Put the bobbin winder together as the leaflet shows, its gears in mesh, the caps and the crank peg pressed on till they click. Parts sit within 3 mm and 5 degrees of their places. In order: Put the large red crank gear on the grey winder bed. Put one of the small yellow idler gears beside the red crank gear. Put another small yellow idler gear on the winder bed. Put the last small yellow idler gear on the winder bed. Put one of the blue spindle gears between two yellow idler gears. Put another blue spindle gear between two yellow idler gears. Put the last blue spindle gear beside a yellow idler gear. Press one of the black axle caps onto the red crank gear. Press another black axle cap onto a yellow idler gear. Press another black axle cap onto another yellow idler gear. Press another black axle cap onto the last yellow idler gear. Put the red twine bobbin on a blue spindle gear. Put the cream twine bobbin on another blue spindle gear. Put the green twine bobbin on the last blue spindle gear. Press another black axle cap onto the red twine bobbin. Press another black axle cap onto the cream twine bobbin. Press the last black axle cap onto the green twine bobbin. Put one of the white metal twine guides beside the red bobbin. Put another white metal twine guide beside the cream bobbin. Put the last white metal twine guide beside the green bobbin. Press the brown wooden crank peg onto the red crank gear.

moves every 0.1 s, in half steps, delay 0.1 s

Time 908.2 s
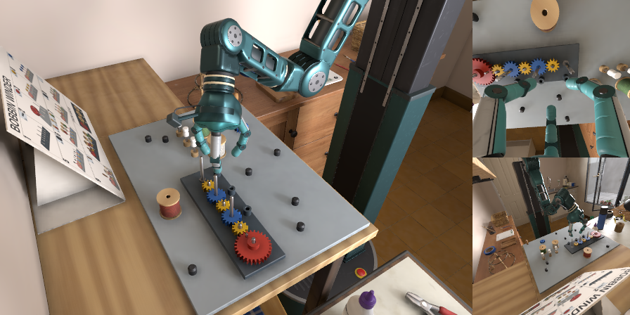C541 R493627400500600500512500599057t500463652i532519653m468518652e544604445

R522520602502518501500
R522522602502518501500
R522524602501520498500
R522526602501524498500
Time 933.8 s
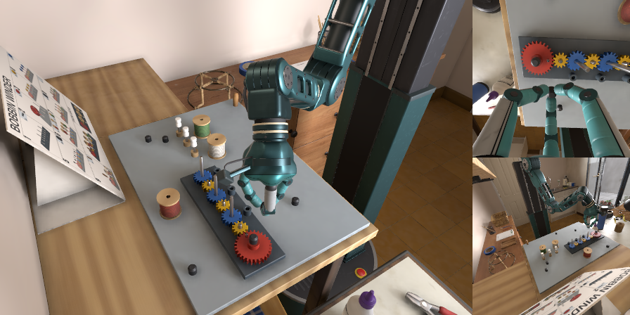C541 R510629364501600500495500600012t500486652i513507652m487507652e545599427

R462492496
R485506500
hold
hold
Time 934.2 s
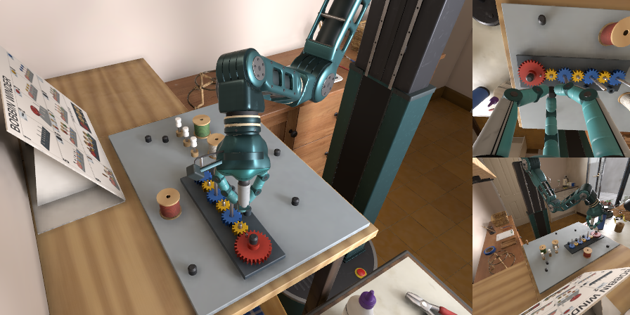C541 R503628363501600500495500600012t500486652i513507652m487507652e542596426

R501500498
hold
hold
hold
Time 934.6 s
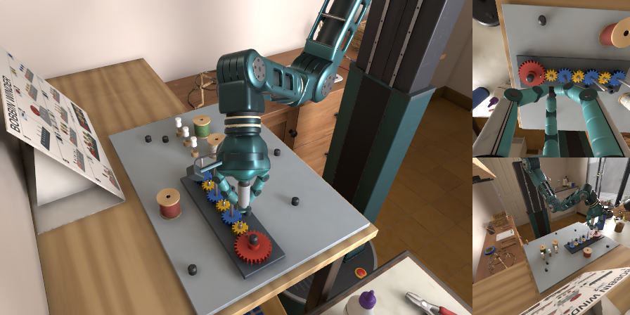C541 R503628363501600500495500600012t500486652i513507652m487507652e542596426

R499540497504498502500
R500576496505498502500
R501570498
R498540499501500503500
